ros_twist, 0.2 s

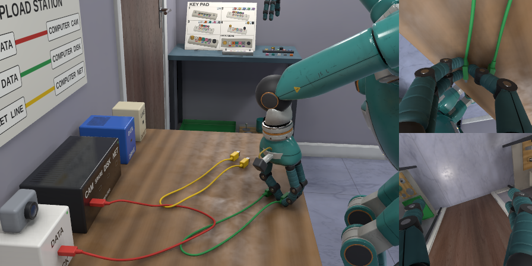R 527 -342 299, 0 0 -100, 0 100 0, 126, tips 0 -75 146, 12 74 147, -12 74 147. L 272 507 19, -13 -12 -98, 93 -36 -8, 4, tips 0 12 145, 12 -10 147, -12 -10 147. Base. Camera 136 1281 474, 37 -85 -38, -92 -40 1

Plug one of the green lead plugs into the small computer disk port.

right_twist: {linear: {x: 0.000, y: 0.000, z: 0.000}, angular: {x: 0.00, y: 0.00, z: 0.00}}
right_gripper: {position: 0.126}
right_thumb: {thumb_x: 0.000, thumb_y: 0.000, thumb_z: 0.000}
right_index: {index_x: 0.000, index_y: 0.000, index_z: 0.000}
right_middle: {middle_x: 0.000, middle_y: 0.000, middle_z: 0.000}
left_twist: {linear: {x: 0.000, y: 0.000, z: 0.000}, angular: {x: 0.00, y: 0.00, z: 0.00}}
left_gripper: {position: 0.000}
left_thumb: {thumb_x: 0.000, thumb_y: -0.052, thumb_z: -0.033}
left_index: {index_x: 0.000, index_y: 0.044, index_z: -0.022}
left_middle: {middle_x: 0.000, middle_y: 0.043, middle_z: -0.024}
cmd_vel: {linear: {x: 0.000, y: 0.000}, angular: {z: 0.00}}
